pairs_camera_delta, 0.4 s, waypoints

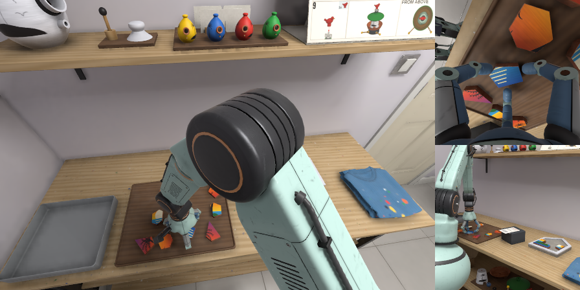R -116 314 668, 0 71 70, -32 -67 67, 56, tips 0 -36 137, 31 18 137, -31 18 137. Base. Head -8 45. Camera 717, 0 -71 -71

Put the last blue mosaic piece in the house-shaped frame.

position x=+0 y=+8 z=+8 rotation rx=+0.0 ry=+0.4 rz=+0.4 grip=-1 thumb thumb_x=+0 thumb_y=+0 thumb_z=+0 index index_x=+0 index_y=+0 index_z=+0 middle middle_x=+0 middle_y=+0 middle_z=+0 | base forward=+0 left=+0 turn_left=+0.0
